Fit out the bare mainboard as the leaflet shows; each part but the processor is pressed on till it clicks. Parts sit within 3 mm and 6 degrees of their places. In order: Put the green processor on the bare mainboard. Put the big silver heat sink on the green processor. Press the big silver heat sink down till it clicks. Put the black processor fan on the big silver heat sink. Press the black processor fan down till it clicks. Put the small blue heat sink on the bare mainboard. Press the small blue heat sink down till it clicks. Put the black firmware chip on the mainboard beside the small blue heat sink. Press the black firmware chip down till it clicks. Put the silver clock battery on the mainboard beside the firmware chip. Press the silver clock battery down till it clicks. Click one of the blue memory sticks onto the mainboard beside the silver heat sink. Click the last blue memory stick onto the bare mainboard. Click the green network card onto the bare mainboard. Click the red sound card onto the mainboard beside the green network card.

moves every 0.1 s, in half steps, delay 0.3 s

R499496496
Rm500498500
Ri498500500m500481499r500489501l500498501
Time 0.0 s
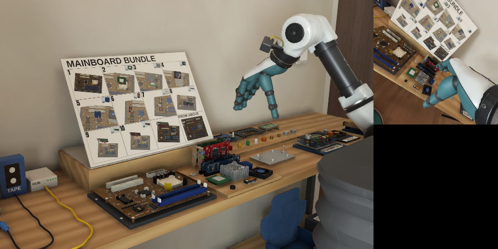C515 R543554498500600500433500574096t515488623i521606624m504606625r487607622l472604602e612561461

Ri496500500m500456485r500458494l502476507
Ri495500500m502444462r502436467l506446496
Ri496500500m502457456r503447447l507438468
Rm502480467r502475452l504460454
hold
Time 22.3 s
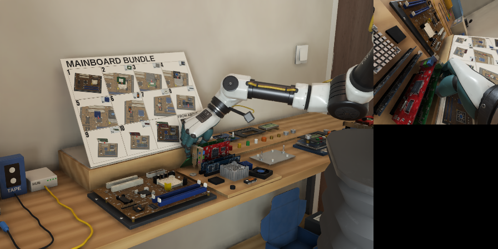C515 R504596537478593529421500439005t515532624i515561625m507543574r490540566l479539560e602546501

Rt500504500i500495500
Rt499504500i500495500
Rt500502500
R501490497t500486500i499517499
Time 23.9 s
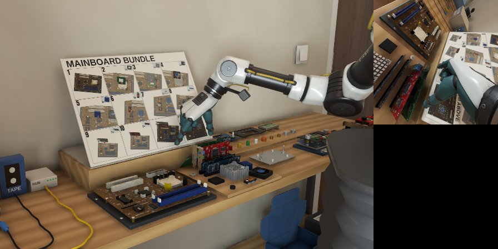C515 R505583535496594533414514451072t515488623i515606624m506543574r490540566l479539560e598545502

R497482491505520479500
R498484488505520479500
R497484486503520478500
R497486486503520478500
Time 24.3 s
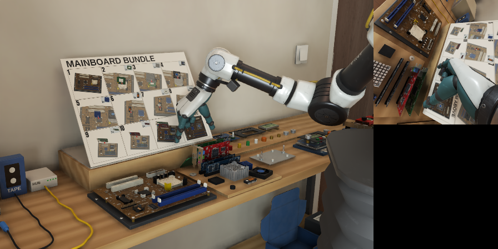C515 R505580534515593534411527463072t515488623i515606624m506543574r490540566l479539560e587549496

R496488484505520479500
R496490484505518479500
R498490482503518478500
R498492482503520478500
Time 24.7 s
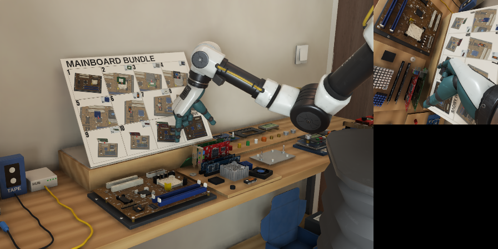C515 R505577532533589532412542477072t515488623i515606624m506543574r490540566l479539560e574552489

R498492482503520480500
R498494482503518480500
R498494484503518480500
R500494487505514483500
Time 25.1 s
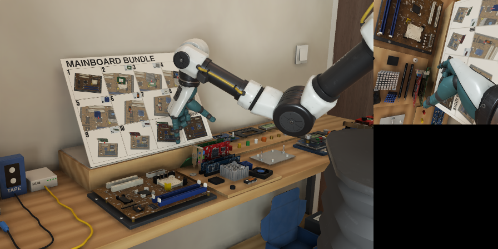C515 R505576528550582528417555489072t515488623i515606624m506543574r490540566l479539560e563551482

R499494492
R501496496501502497500
hold
hold
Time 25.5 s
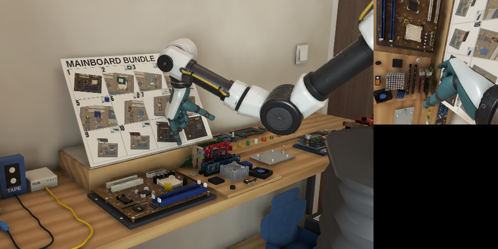C515 R505576526562575524423564498072t515488623i515606624m506543574r490540566l479539560e556549478

R504510499
R503526497
R503544497
R503550497
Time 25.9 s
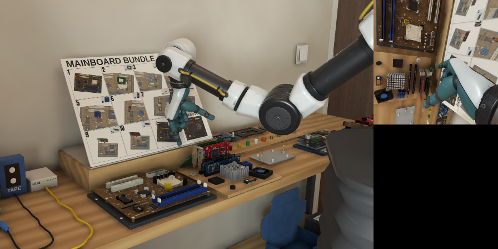C515 R505576526562575524423564498072t515488623i515606624m506543574r490540566l479539560e556549478

R506546498
R506534498
R504522499
R504516499
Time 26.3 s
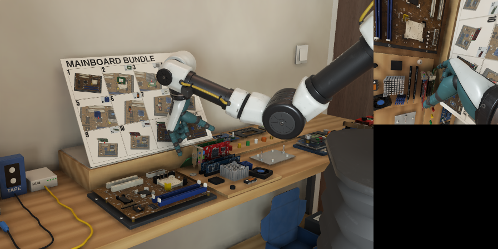C515 R506586526562575524423564498072t515488623i515606624m506543574r490540566l479539560e558552476

R507508502
R510502505
R511498507501500502500
R513496506
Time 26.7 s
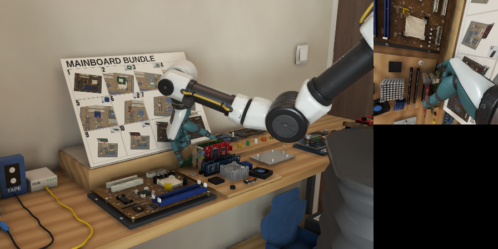C515 R507591526562575524423564498072t515488623i515606624m506543574r490540566l479539560e559553476

R513496506
R513496506
R511496507
R511496507
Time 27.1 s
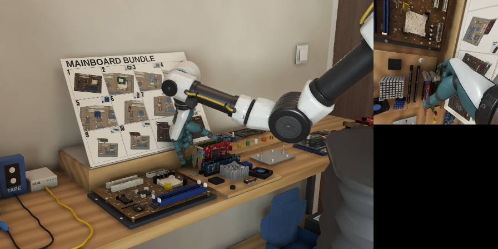C515 R509591528561575524423563498072t515488623i515606624m506543574r490540566l479539560e562554478

R511496507
R512496504
hold
R504496499
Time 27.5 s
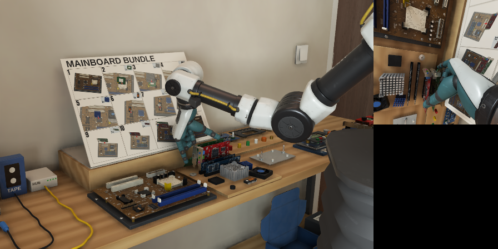C515 R511591530561575524423563498072t515488623i515606624m506543574r490540566l479539560e564554479

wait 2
R504496499
R507496502
R510496505
R511496507
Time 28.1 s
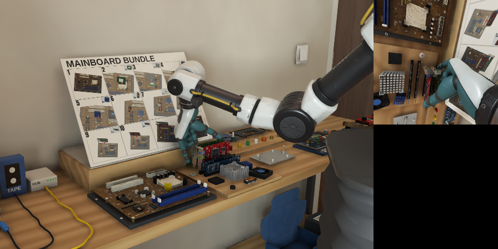C515 R511591530561575524423563498072t515488623i515606624m506543574r490540566l479539560e565554480

R511496507
R511496507
R512496504
R512496504
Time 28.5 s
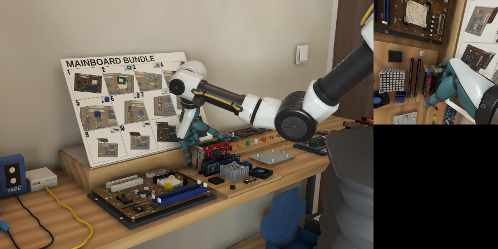C515 R513591532561575524423563498072t515488623i515606624m506543574r490540566l479539560e566554481

R512496504
R511496507
R511496507
R510496505
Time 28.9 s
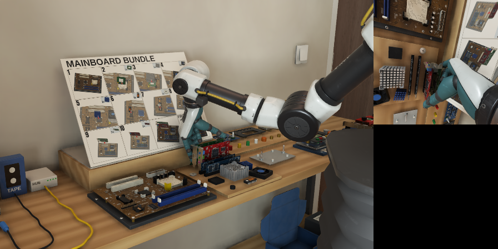C515 R515591533561575524423563498072t515488623i515606624m506543574r490540566l479539560e568554482

R510496505
R510496505
R511496507
R511496507
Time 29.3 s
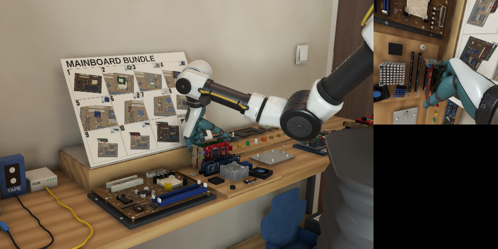C515 R517591535561575524423563498072t515488623i515606624m506543574r490540566l479539560e570554484

R512496504
R512496504
R510496505
R510496505
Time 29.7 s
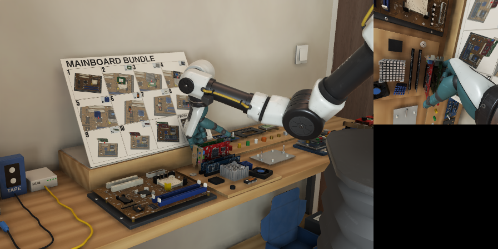C515 R519591536561575524423563498072t515488623i515606624m506543574r490540566l479539560e572554485

R510496505
R511496507
R511496507
R512496504
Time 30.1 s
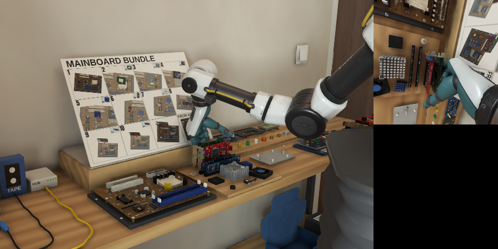C515 R521591538561575524423563498072t515488623i515606624m506543574r490540566l479539560e574554487

R512496504
R511496507
R511496507
R510496505
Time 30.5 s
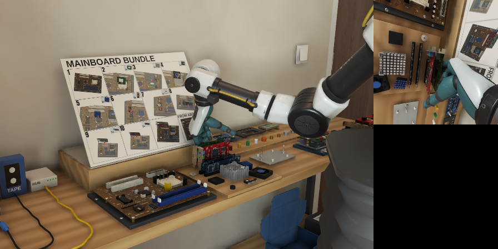C515 R523591539561575524423563498072t515488623i515606624m506543574r490540566l479539560e576553488

R510496505
R510496505
R510496505
R510496505
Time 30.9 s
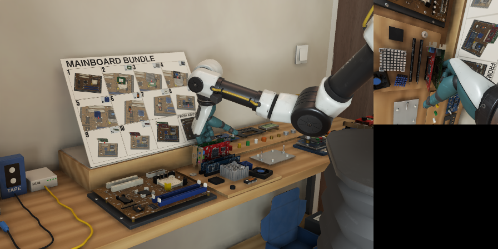C515 R525591541561575524423563498072t515488623i515606624m506543574r490540566l479539560e578553490

R511496507
R511496507
R511496507
R510496505
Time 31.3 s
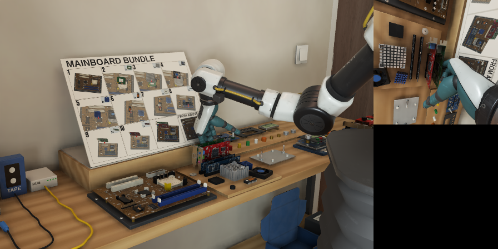C515 R527591543561575524423563498072t515488623i515606624m506543574r490540566l479539560e580552491

R512496504
R510496503
hold
hold
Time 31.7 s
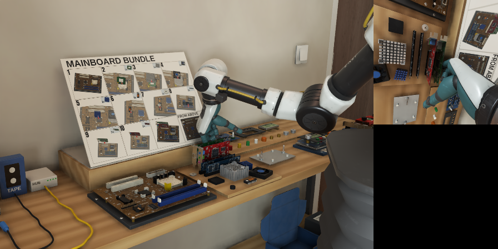C515 R529591544561575524423563498072t515488623i515606624m506543574r490540566l479539560e582552493

R501496497
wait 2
R506496500
R510498503
R510498505
R511498507
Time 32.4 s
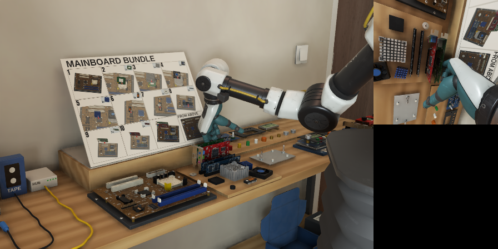C515 R529590545561575524423563498072t515488623i515606624m506543574r490540566l479539560e583551493

R511496507
R511496507
R510498505
R508502504
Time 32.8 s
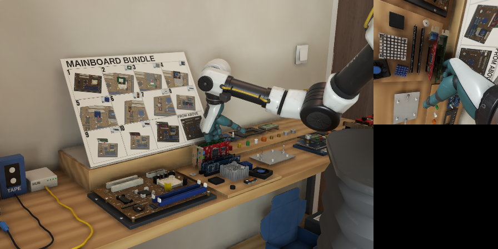C515 R531591546561575524423563498072t515488623i515606624m506543574r490540566l479539560e584551494

R506502504
R506502504
R506502504
R505502502
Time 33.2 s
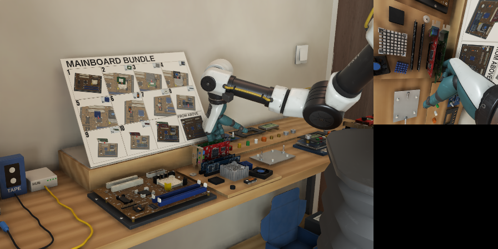C515 R533591548561575524423563498072t515488623i515606624m506543574r490540566l479539560e586550495

R507500502
R507498502
R508496504
R505498502
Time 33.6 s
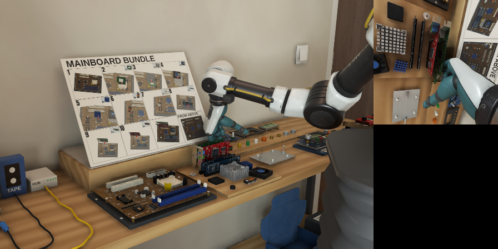C515 R534593549561575524423563498072t515488623i515606624m506543574r490540566l479539560e587550496

R504498501
hold
hold
hold
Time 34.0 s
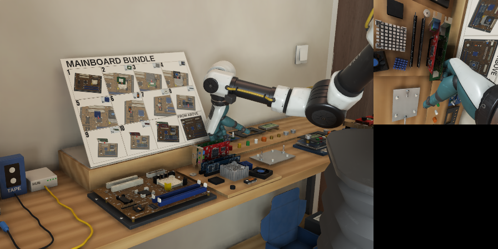C515 R535593550561575524423563498072t515488623i515606624m506543574r490540566l479539560e588550496

hold
R501496497
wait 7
R510488499501502502500t500515501i500488502
R517478500502508506500t500516501
R525472504500518511500t500514499i500486500
R527470505498526518500t500509494i500489492
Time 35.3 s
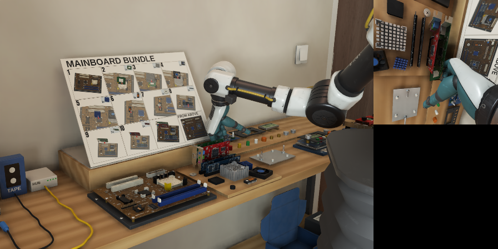C515 R535593550561575524423563498072t515488623i515606624m506543574r490540566l479539560e589549497

R527470505499530522500t500510487i500488487
R524470506499530522500t501510491i500493494
R516476509497530520500t500506498i500496500m500500498r500500498l500500499
R505482515497530520500t500501496i500498495m499500500r500500499l501500500
